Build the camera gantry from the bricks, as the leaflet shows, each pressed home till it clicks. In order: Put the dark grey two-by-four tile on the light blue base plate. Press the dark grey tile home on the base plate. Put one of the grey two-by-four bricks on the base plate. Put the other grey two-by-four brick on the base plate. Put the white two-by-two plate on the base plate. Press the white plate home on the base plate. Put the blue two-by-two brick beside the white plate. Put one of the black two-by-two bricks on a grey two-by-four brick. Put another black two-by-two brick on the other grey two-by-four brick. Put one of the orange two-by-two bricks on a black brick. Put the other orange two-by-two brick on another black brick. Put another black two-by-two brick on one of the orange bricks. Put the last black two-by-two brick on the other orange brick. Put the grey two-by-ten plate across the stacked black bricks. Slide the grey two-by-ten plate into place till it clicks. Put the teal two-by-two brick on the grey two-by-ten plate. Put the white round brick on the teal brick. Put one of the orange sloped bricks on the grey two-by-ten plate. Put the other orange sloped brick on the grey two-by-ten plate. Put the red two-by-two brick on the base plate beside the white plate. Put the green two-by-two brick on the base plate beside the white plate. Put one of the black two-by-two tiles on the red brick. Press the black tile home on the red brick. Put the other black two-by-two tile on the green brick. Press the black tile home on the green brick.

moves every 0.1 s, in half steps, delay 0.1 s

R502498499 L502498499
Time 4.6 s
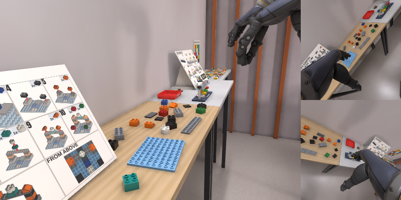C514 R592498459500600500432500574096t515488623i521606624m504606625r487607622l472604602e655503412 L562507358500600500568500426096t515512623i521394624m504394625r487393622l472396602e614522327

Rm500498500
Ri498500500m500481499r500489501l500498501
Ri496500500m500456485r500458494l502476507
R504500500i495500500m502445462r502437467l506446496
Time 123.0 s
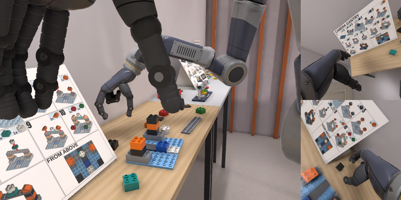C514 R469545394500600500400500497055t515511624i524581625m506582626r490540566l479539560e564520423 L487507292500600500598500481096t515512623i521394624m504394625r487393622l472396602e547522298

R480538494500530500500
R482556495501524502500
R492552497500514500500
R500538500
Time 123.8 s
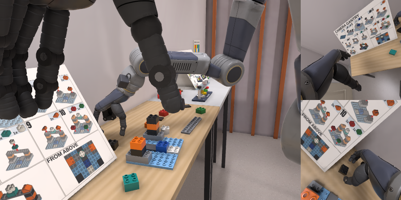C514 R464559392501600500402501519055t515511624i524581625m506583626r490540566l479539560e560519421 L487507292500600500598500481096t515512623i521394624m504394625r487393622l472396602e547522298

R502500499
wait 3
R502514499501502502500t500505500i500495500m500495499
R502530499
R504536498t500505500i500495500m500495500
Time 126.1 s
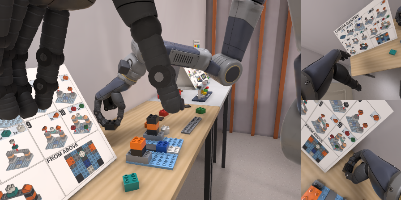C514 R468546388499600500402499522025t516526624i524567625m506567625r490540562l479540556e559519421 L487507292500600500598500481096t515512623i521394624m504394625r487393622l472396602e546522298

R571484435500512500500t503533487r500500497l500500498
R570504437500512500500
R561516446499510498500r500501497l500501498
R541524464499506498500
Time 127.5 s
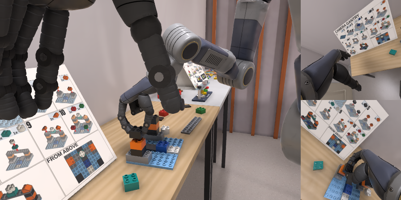C514 R486548371499600500406499533025t515526624i524567625m506567625r490542556l478542551e566522415 L487507292500600500598500481096t515512623i521394624m504394625r487393622l472396602e546522298

R501510502
R501508502
R501504497
R504502494
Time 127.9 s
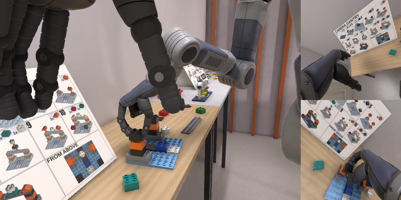C514 R485550371499600500405499532025t515526624i524566625m506567625r490542556l478542551e566522415 L487507292500600500598500481096t515512623i521394624m504394625r487393622l472396602e546522298

R507502497
R510502502
R507504506
R501504508
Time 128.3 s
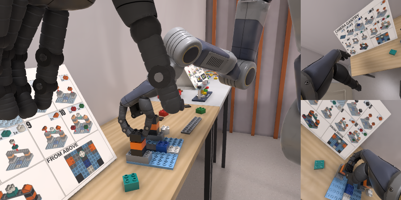C514 R486550371499600500405499532025t515526624i524567625m506567625r490542556l478542551e567522414 L487507292500600500598500481096t515512623i521394624m504394625r487393622l472396602e546522298

R497504508
R495502502
R499502498
R504506498
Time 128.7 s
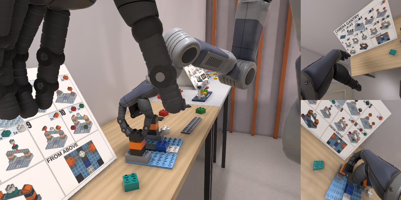C514 R485550372499600500405499532025t515526624i524566625m506567625r490542556l478542551e567522415 L487507292500600500598500481096t515512623i521394624m504394625r487393622l472396602e546522298

R505514498
R506520499
R506520499
R506516499501500497500
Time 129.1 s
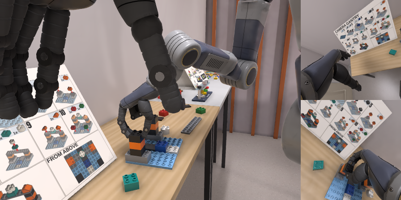C514 R486551372498600500405498532025t515526624i524566625m506567625r490542556l478542551e568522414 L487507292500600500598500481096t515512623i521394624m504394625r487393622l472396602e546522298

hold
hold
R504506500t503525492i498487497m500488496
R504500500t501509498i499496499m500496499
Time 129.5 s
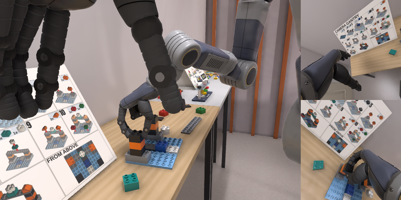C514 R486551372499600500405499532025t515526624i524567625m506567625r490542556l478542551e567522414 L487507292500600500598500481096t515512623i521394624m504394625r487393622l472396602e546522298

R504498500t500499500i500501500m500501500
R504494500t500498500i500502500m500502500
R504476498t500497500i500503500m500503500
R504454498t500497500i500504500m500504500
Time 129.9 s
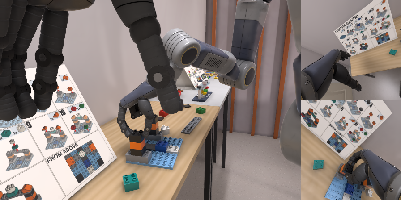C514 R486549371499600500405499532031t515523624i524569625m506570625r490542556l478542551e566522415 L487507292500600500598500481096t515512623i521394624m504394625r487393622l472396602e546522298

R503452501t500493500i500506500m500506500r500500503l501499504
R501462502t500495500r500499504l500499503e471492509
R503478501r500498507l501498506
Rr500500504l500500503
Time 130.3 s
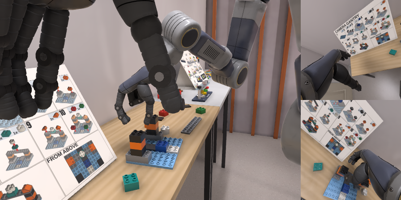C514 R486541371499600500405499532042t515518624i524575625m506575625r490542559l478541554e562521416 L487507292500600500598500481096t515512623i521394624m504394625r487393622l472396602e546522298

Ri500501500r500500504l500500503
Rl500500502
hold
Rt500497501i499505501m500496498r500499501
Rt500488502i497514502m499483488r500499501
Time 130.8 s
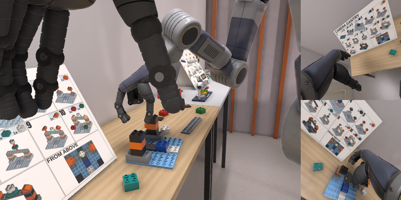C514 R486541371500600500405500532044t515517624i524577625m506575625r490541564l478540558e561520416 L487507292500600500598500481096t515512623i521394624m504394625r487393622l472396602e546522298

Rt500478501i495522501m499470469l501500501
Rt500476498i494521498m500475459r500500501
Rt500483497i494515496m501487468
Rm501497484l500499501
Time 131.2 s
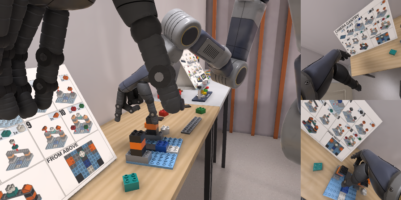C514 R486541371500600500405500532065t515492624i517600626m506544583r490540566l479540559e561520416 L487507292500600500598500481096t515512623i521394624m504394625r487393622l472396602e546522298

Rt500496499m500498493
Rm500500495
hold
R501500502500498500500t500504501i500496500
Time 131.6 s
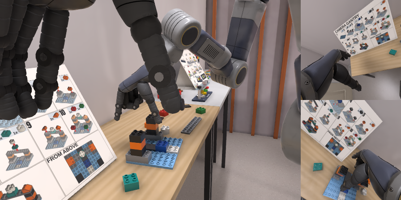C514 R486541371500600500405500532070t515488623i515602625m506543575r490540566l478539560e561520416 L487507292500600500598500481096t515512623i521394624m504394625r487393622l472396602e546522298

R505500506500492500500t500512502i500488501
R512502512500484500500t500512501
R516506517500476500500t500512499i500494499
R521506521500468500500t500510493i500493489
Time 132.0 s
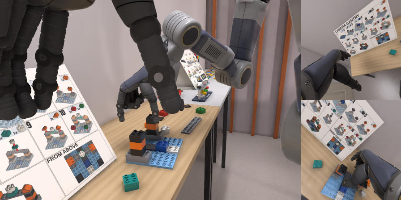C514 R487541373500600500403500524052t515499625i515590626m506543575r490540566l478539560e565521416 L487507292500600500598500481096t515512623i521394624m504394625r487393622l472396602e546522298

R521506523498466501500t500511487i500491485
R521506523498466501500t501511484i501490484
R522506525500464500500t500505491i500497493
R522506525501464502500t500502496i500500499
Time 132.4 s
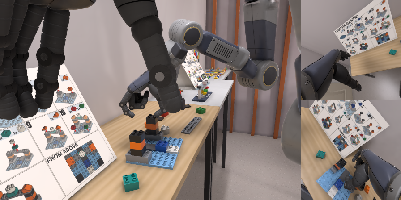C514 R492543378500600499400500498032t516514610i516578610m506543575r490540566l478539560e581523410 L487507292500600500598500481096t515512623i521394624m504394625r487393622l472396602e546522298

R520506526501464502500t500505499i500497500m500500499r500500499l501500499
R522508525500464500500t500502498i500498498r500500501l501500500
R522508525500464500500t500504499i500496499r500500499l500500499
R521506523502464499500t500508498i501492498m500500497r500500497l500500498
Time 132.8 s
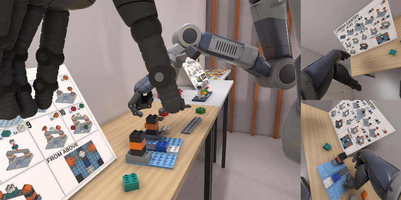C514 R496544383500600499404500471027t516517608i516576609m506543574r490540566l479539560e591522402 L487507292500600500598500481096t515512623i521394624m504394625r487393622l472396602e546522298

R520506524502464499500t500499499i500501499m500500501r500500501l500501500
R522506525500462500500r500500501l500500501
R522508525500462500500m500500502r500500502
R522508525500464500500
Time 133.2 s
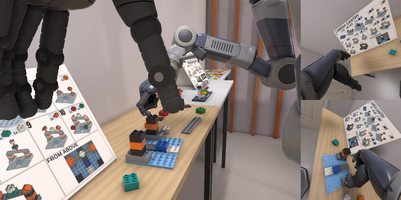C514 R501546389500600500418500442028t516517607i516577608m506543574r490540566l478539560e592521399 L487507292500600500598500481096t515512623i521394624m504394625r487393622l472396602e546522298

R522506525500464500500
R520504526500464500500
R520506524500464500500
R521508523500464500500
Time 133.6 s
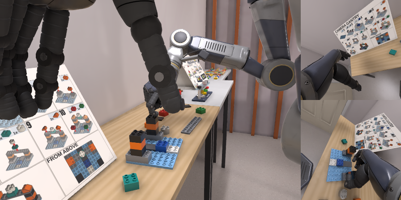C514 R505547394499600500435499424028t516517607i516577608m506543574r490540566l478539560e590522400 L487507292500600500598500481096t515512623i521394624m504394625r487393622l472396602e546522298

R522506525500464500500
R522506525500464500500
R521506523500466500500
R521506523501466497500
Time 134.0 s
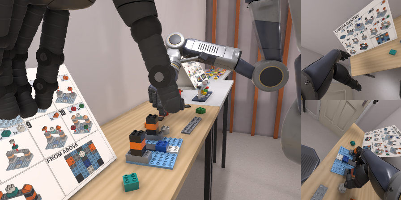C514 R509549399499600499458499409028t516517607i516577608m506543574r490540566l478539560e586523403 L487507292500600500598500481096t515512623i521394624m504394625r487393622l472396602e546522298

R522508525501464497500
R520508526500464500500
R521506523500464500500
R521506521500466500500
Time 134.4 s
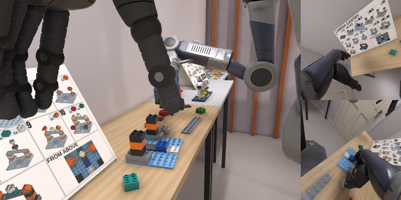C514 R513551405500600500484500401028t516517607i516577608m506543574r490540566l478539560e581523407 L487507292500600500598500481096t515512623i521394624m504394625r487393622l472396602e546522298

R515504518500474500500
R512502512500482500500e493500519
R507500510500484500500e497498528
R505500511500486500500e502496539
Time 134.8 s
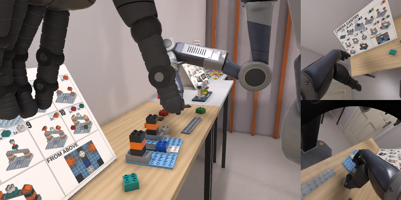C514 R516551408499600499503499400028t516517607i516577608m506543574r490540566l478539560e579523410 L487507292500600500598500481096t515512623i521394624m504394625r487393622l472396602e546522298

R511504510500484500500e508494547
R520508515502476499500e509494553
R522506521502468499500e507488565
R523506522500464500500e505482570
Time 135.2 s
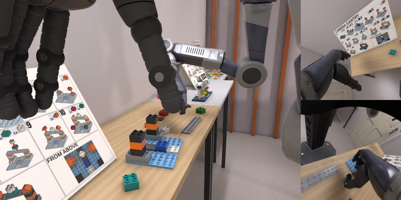C514 R519553411500600500519500402028t516517607i516577608m506543574r490540566l478539560e580522420 L487507292500600500598500481096t515512623i521394624m504394625r487393622l472396602e546522298

R522508525499464498500e504480566
R522508525499464498500e500480564
R521506523500464500500e500478559
R521506523498466501500e499476555
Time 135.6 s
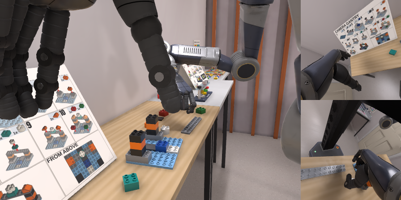C514 R523554417500600500546500411028t516517607i516577608m506543574r490540566l478539560e581518434 L487507292500600500598500481096t515512623i521394624m504394625r487393622l472396602e547522298

R521506523498466501500e498472554
R521506523500464500500e495470553
R521506521500464500500e493468552
R521506521500464500500e493466552
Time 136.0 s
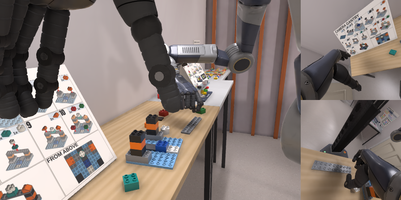C514 R528556422500600500568500427028t516517607i516577608m506543574r490540566l478539560e581512446 L487507292500600500598500481096t515512623i521394624m504394625r487393622l472396602e546522298

R520510524500466500500e491464548
R519516522500468500500e491464544
R519522518500472500500e489466538
R512526512500480500500e487472530
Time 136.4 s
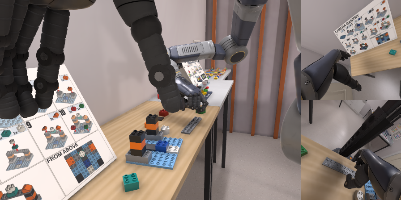C514 R532560428500600500586500449028t516517607i516577608m506543574r490540566l478539560e579502459 L487507292500600500598500481096t515512623i521394624m504394625r487393622l472396602e546522298

R507526506500490500500e486476522
R503516501e488482517
R502506499e492488512
R502502499e492488510
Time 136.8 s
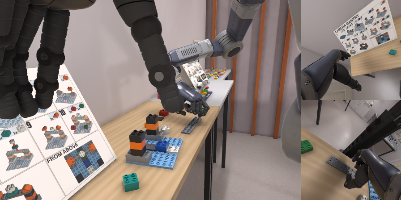C514 R533564429500600500588500452028t516517607i516577608m506543574r490540566l478539560e576498463 L487507292500600500598500481096t515512623i521394624m504394625r487393622l472396602e547522298

Re493488510
hold
hold
hold
R504522498
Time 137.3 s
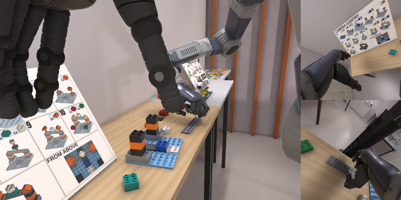C514 R533564429500600500588500452028t516517607i516577608m506543574r490540566l478539560e576497464 L487507292500600500598500481096t515512623i521394624m504394625r487393622l472396602e547522298

R503544497
R501544497
R502534499
R502518499
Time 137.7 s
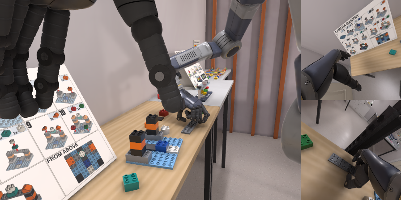C514 R533572428500600500588500452028t516517607i516577608m506543574r490540566l478539560e575499461 L487507292500600500598500481096t515512623i521394624m504394625r487393622l472396602e547522298

hold
hold
R502504499t501505500i501495501
hold
hold
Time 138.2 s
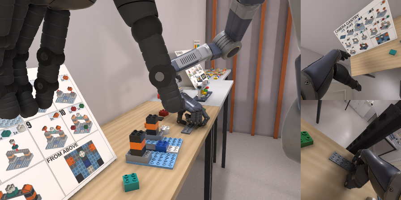C514 R533573428500600500588500452025t516519606i516575607m506543574r490540566l478539560e575499461 L487507292500600500598500481096t515512623i521394624m504394625r487393622l472396602e547522298

Rt500503500i500495501
Rt500502500
Ri500495501
Ri500495500
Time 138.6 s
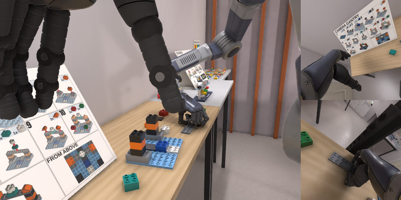C514 R533573428500600500588499452019t516523606i517570607m506543574r490540566l478539560e575499461 L487507292500600500598500481096t515512623i521394624m504394625r487393622l472396602e547522298

R500502500t501503500
Rt501504500
Rt500501500i500499500
Rt500503499i500496499m500500497r500500497l501501498
Rt500506498i501494498
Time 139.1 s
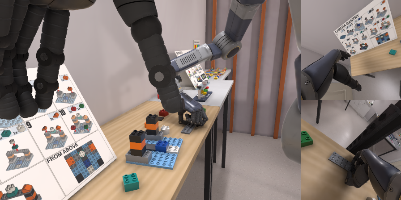C514 R533573428500600500588500452016t517524606i517567607m506543574r490540566l478539560e575499461 L487507292500600500598500481096t515512623i521394624m504394625r487393622l472396602e547522298

R500488500m500500497r500500497l501501497
R500460500t500506498i501492498m500500497r500500497
R498440496500508500500m500500497r500500497l501500498e503478521
R493436490500522500500m500500497r500500497l500500498e501470526
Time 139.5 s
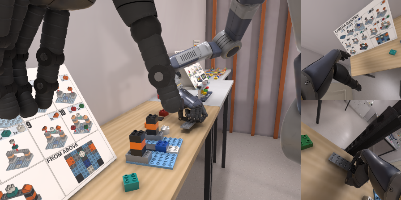C514 R533566428500600500587500450015t517525607i517567608m506543569r490540562l479540556e575497464 L487507292500600500598500481096t515512623i521394624m504394625r487393622l472396602e546522298

R486448484500530500500e504482514
R483466481500534500500m500500497r500501497l500500498e508502499
R485482481500538500500e514512492
R485486481500538500500m500500497r500501497l500501498
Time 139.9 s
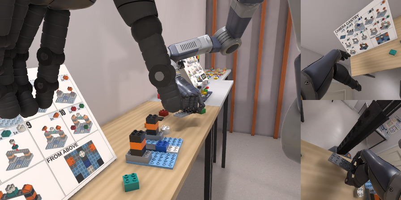C514 R530558425500600500574500432015t517525607i517567608m506544566r490541559l479540554e576495465 L487507292500600500598500481096t515512623i521394624m504394625r487393622l472396602e547522298

R483488481500538500500
R483488481500536500500m500501498r500501498l500501498
R483488481498536501500
R485488481498538501500
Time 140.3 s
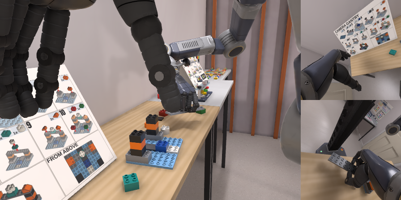C514 R525555421500600500552500414015t517525607i517567608m506544564r490541556l478541552e580498463 L487507292500600500598500481096t515512623i521394624m504394625r487393622l472396602e546522298

R484488479501538502500m500501499r499502500l500501499
R483488481501536502500
R483488481500536500500
R483488481500538500500
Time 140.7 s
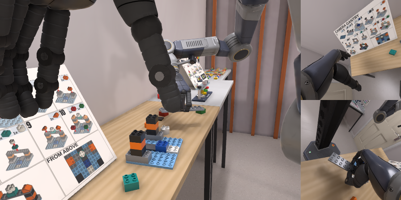C514 R521553416500600500521500402016t517525607i517567608m506545563r490543556l478542551e585503458 L487507292500600500598500481096t515512623i521394624m504394625r487393622l472396602e546522298

R483488481500538500500
R485488481500536500500e517510484
R485488481501536502500
R483488481501536502500
